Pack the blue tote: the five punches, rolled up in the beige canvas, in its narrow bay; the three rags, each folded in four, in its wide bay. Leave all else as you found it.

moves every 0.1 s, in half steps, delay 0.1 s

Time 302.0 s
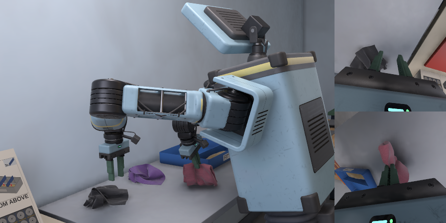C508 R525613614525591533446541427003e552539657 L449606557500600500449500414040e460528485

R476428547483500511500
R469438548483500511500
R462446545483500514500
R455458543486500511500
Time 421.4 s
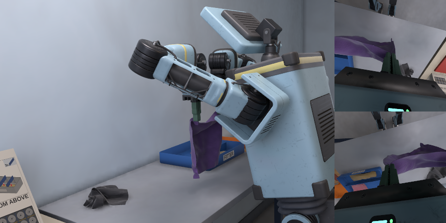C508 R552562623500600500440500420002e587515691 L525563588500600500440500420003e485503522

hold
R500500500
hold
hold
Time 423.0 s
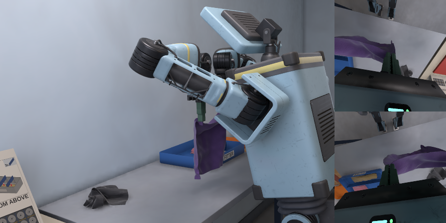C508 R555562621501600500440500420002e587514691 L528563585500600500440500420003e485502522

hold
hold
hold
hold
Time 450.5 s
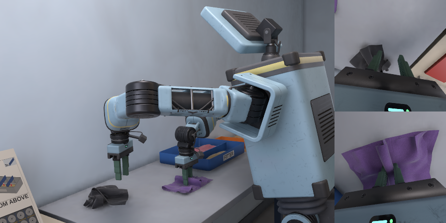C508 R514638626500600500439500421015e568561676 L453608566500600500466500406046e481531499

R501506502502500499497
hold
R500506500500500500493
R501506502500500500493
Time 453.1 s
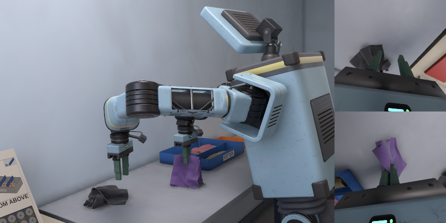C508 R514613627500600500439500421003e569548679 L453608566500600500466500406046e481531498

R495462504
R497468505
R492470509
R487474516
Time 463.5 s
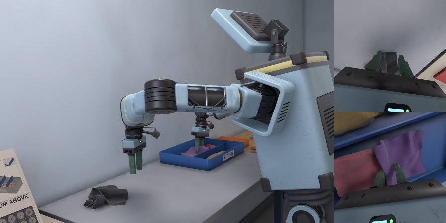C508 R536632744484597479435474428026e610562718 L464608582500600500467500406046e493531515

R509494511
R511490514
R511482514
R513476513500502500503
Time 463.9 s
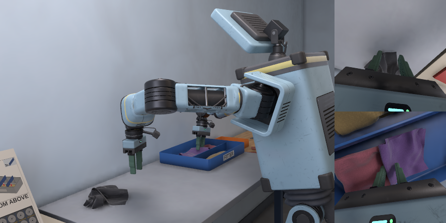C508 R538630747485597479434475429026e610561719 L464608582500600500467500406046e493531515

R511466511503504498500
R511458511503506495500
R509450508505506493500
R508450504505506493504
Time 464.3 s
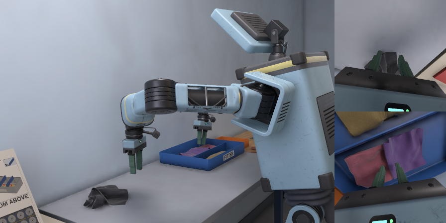C508 R541622749487597482431478431029e614557721 L464608582500600500467500406046e493531515

R508454497508504494500
R506460488509504493503
R505464473511504491500
R505466461511502491503
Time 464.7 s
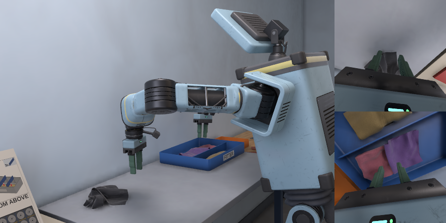C508 R542613747491599488428486432036e617551723 L464608582500600500467500406046e493531515

R503468449511502491500
R504470441509504493504e509472505
R501472428508504491500
R500476426508502491500
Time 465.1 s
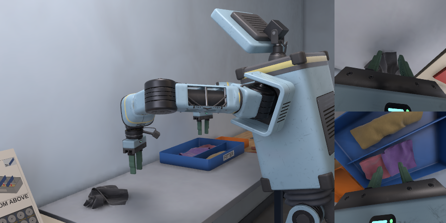C508 R543606736497600497426496433043e620546725 L464608582500600500467500406046e493531515

R500486452
R500496484502500499500
R500500500
hold
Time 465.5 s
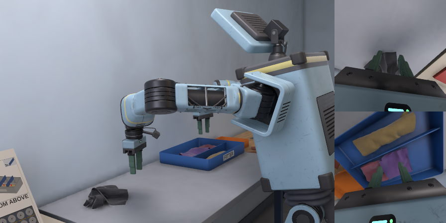C508 R543603727501600500425501434043e619543725 L464608582500600500467500406046e493531515

B500501500
B500505500
B499512500
B498520500
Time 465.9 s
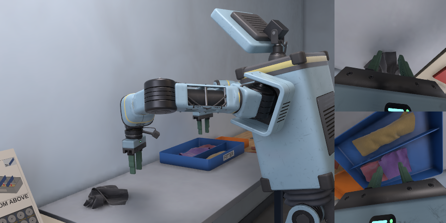C508 R542603726500600500425500433043e619543724 L464608582500600500467500406046e492531514

B498526500
B498530500
B498529499
B498526499
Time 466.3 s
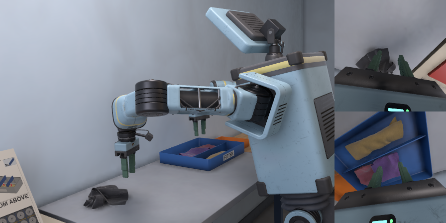C508 R536603716501600500425500433043e613544715 L457608571500600500467500406046e487531505

B499520500
B499512500
hold
hold
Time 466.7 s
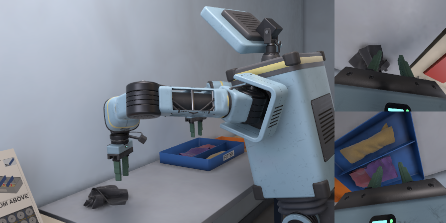C508 R531603709501600500425501434043e608543708 L453609565500600500466500406046e482531498

L502512519500494500500 B500500500
L499528531500488500500
L496538534500486500500
L496536534500486500500
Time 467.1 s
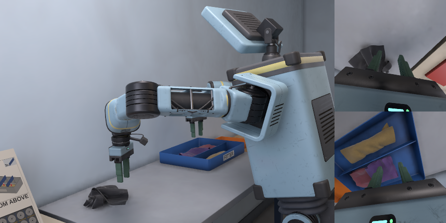C508 R532603710501600500425500434043e608544707 L453612570500600500472500404046e480532501

L500532536500486500500
L502532534500486500500
L499534534500486500500
L496534534500486500500
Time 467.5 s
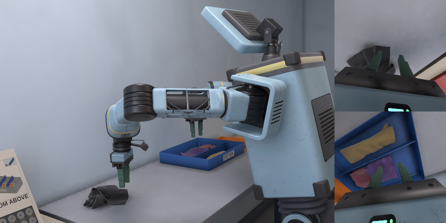C508 R532603710500600500425500434043e608543707 L453620577500600500482500402046e478535510

L497534535500486500500
L499530534500488500500
L500518520
L499506506501498502500
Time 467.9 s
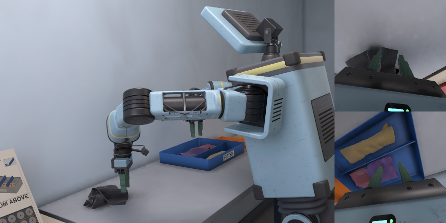C508 R532603710501600500425500434043e608544707 L452627584500600499492499400046e476538519

hold
hold
L500514500500498500500
L497528500500496500500
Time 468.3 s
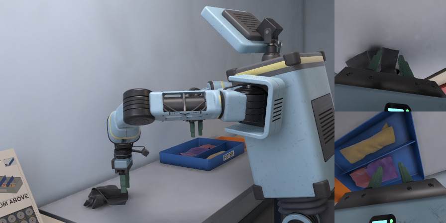C508 R532603710500600500425500434043e608543707 L452627584500600500492500400046e476539520

L497536500e498512514
L497534500502496499500
L497532500
L497530500500496500500
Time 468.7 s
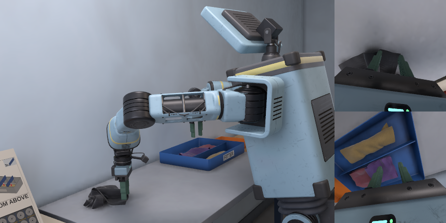C508 R532603710501600500425500434043e608544707 L451634584500600500495500400046e476541522

L498518501500498500500
L500508500
hold
L499500498500500500497
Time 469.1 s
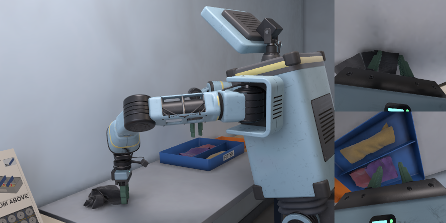C508 R532603710501600500425500434043e608544707 L451638584500600500496500400046e476544523

hold
L500500500
L500502500
L500506500
L500508500
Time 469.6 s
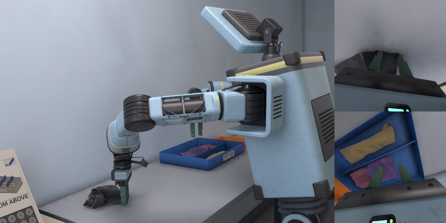C508 R532603710501600500425500434043e608544707 L451638584500600500496500400043e476544523

L502508499
hold
hold
hold
L500508500499500498490
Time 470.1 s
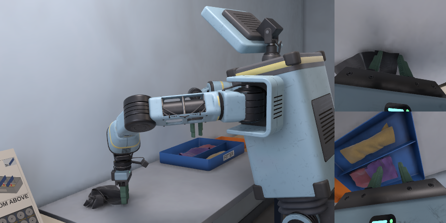C508 R532603710501600500425500434043e608544707 L451638584500600501496501400042e476544523

L501508504
L502506506497500500490
L502506509498500501490
L502506509500500500490
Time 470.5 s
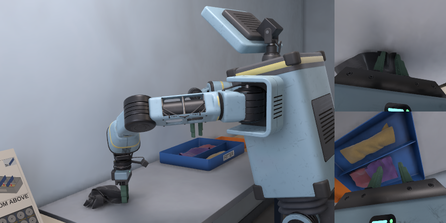C508 R532603710501600500425500434043e608544707 L451638585500600500497500400027e476544524

L502506506499500498490
L501506504499500498492
L501508504499500498494
L501506502
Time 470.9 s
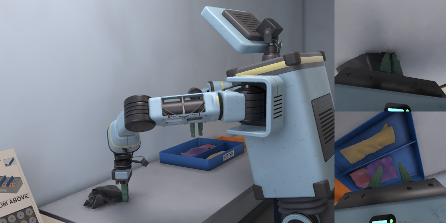C508 R532603710500600500425500434043e608544707 L451638587500600501497501400008e476544525

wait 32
L501508502
hold
L502506499
hold
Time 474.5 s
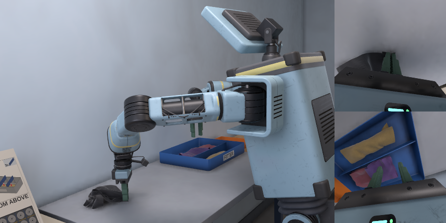C508 R532603710500600500425500434043e608543707 L451638587500600500497500400003e476545526

hold
hold
hold
hold
hold
L502508499
hold
hold
hold
L502506499
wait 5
L500508500
hold
L502508499
hold
hold
R494500487 L502490499
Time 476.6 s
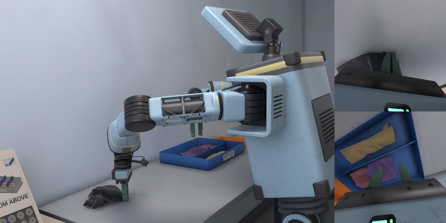C508 R532603710500600500425500434043e608543707 L451638587500600501497501400003e476545526

R489500473 L503472498498502501500
R487500467 L503458498
R488500466 L506452495500502500500
R491502466 L509446495499506498500
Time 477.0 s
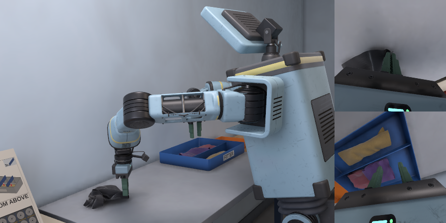C508 R530603704501600500425500434043e606544707 L452631587500600500496500400003e476542524

R490502465 L513440497499508498500
R488502466 L520434497500510500500
R490500465 L525428496500510500500e505460478
R492500463 L529426498500510500500
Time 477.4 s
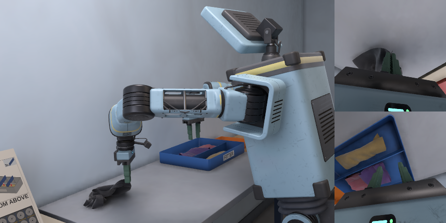C508 R527603697501600500425500434043e604544706 L455618586500600500489500401003e476535518

R490500465 L533428500500510500500
R490502465 L532434502499510498500
R492502463 L532436508499512498500
R492502463 L531444514498514501500
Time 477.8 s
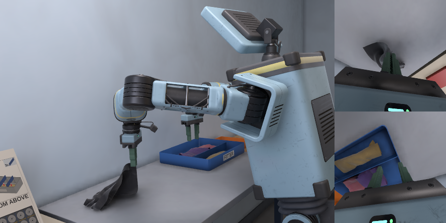C508 R525603689501600500425500434043e600544704 L462602586500600500482500402003e478528514

R492500463 L536448520500516500500
R492500463 L542452528499518498500e503472520
R492500461 L547454537499518498500e504468530
R493500459 L555456543500520500500
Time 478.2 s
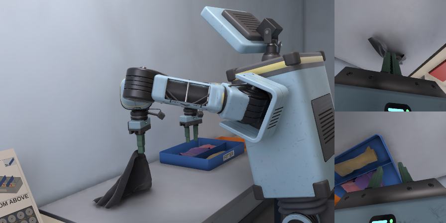C508 R523603681501600500425500434043e597544703 L470591591500600500470500405003e479522516

R493502459 L560460550500518500500
R492500461 L562462556500518500500
R493500459 L565464560500518500500
R495500458 L569466565500518500500e512472570
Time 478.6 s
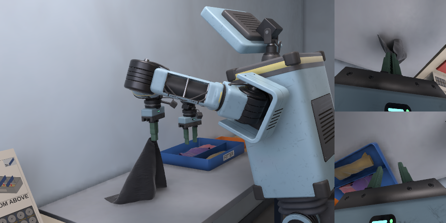C508 R522603672501600500425501434043e593544701 L483582602499600500456499410003e479516525

R495502461 L569472565499518498500e516472572
R497502477 L542484541
L514496514502504499500
hold
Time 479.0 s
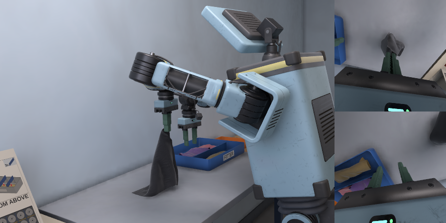C508 R521603666501600500425501434043e590544698 L495576613499600499448499415003e482511539

R499498498
hold
hold
R501500502 L498500501
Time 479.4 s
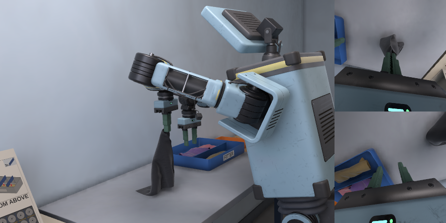C508 R521603665501600500425500434043e590544698 L495577613500600500447500415003e482512538

R501500502 L498500501
hold
hold
hold
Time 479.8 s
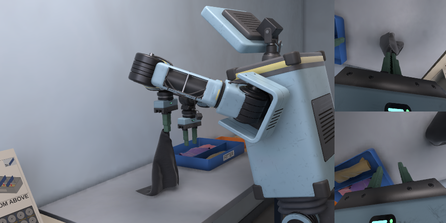C508 R521603665501600500425500434043e590544698 L494577613500600500447500415003e482512539

hold
hold
hold
hold
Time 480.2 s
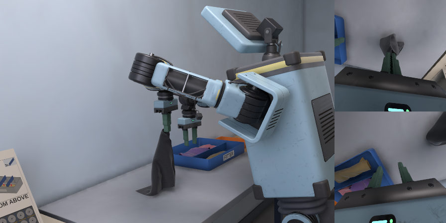C508 R521603665501600500425500434043e590544698 L494577613500600500447500415003e482512539

hold
hold
hold
hold
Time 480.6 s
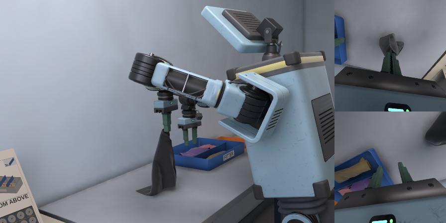C508 R521603666501600500425500434043e590544698 L494577613500600500447500415003e482512539

hold
hold
hold
hold
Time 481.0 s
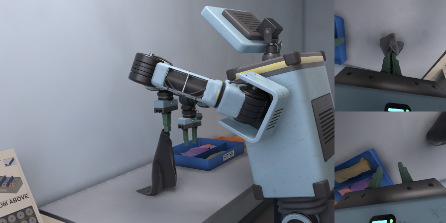C508 R521603666501600500425500434043e590544698 L494577613500600500447500415003e482512539

hold
hold
hold
hold
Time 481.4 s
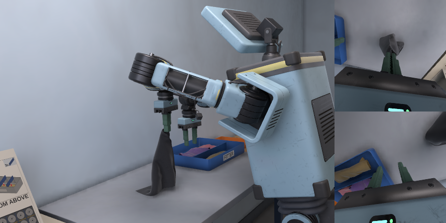C508 R521603666501600500425500434043e590544698 L494577613500600500447500415003e482512539

hold
hold
hold
hold
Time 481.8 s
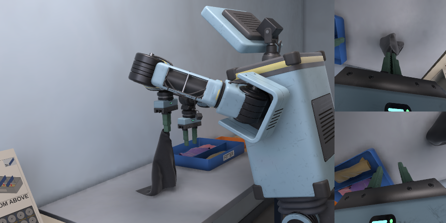C508 R521603665501600500425500434043e590544698 L494577613500600500447500415003e482512539

L506456508
L511414514
L514402517
L512412516e524456514
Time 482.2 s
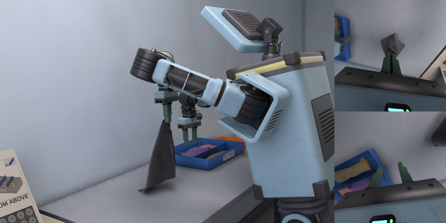C508 R521603666501600500425500434043e590544698 L496565615500600500447500415003e484508539

L510422515500498500500
L508432514
L509444511
L509454511
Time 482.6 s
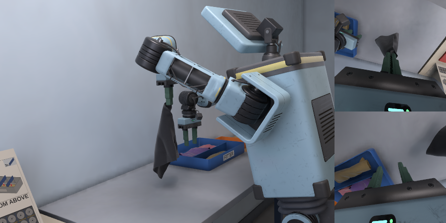C508 R521603665501600500425500434043e590544698 L498548618500600500448500414003e488500542

L507468509
L506482508
L505492506
L502496506
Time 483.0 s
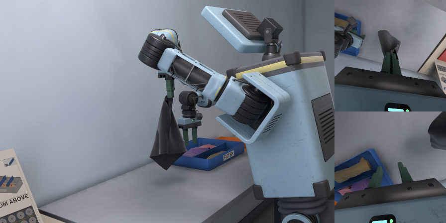C508 R521603665501600500425500434043e590544698 L500542620500600500448500415003e490497545

L502500506
L504502505
hold
hold
